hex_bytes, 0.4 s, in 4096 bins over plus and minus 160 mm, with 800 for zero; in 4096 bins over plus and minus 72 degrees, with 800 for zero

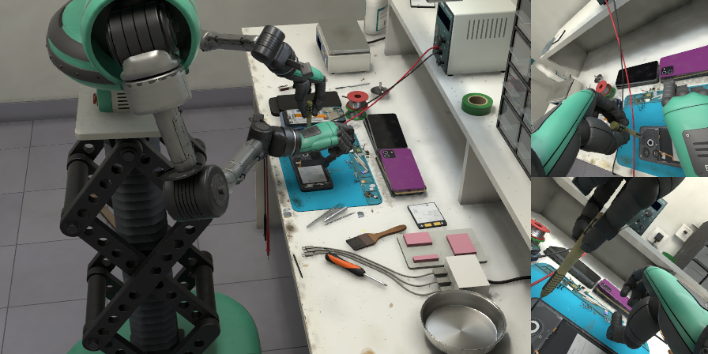R 161 1073 1592, 58 79 19, 75 -62 25, 15, tips 17 26 106, 17 68 108, 7 44 74, -10 40 66, -21 39 59. L 87 1003 1667, 0 100 1, -77 1 -63, 6, tips 15 -36 125, 24 -57 126, 6 -58 125, -10 -42 59, -22 -40 54. Base. Camera 1888, -1 58 81, 100 1 0

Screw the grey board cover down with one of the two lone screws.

800800800800800800D818008008008008008008008008008008008008008008008017FF811800800800FFF800800800800800800800800800800800800800800800800800800
